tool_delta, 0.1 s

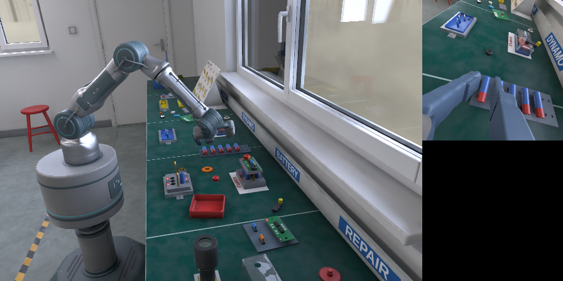R -48 558 1319, -9 65 76, 99 -3 15, 24. Base. Camera 629, -2 39 92, 100 5 0

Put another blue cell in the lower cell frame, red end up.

R494499505500500500500 B500500500
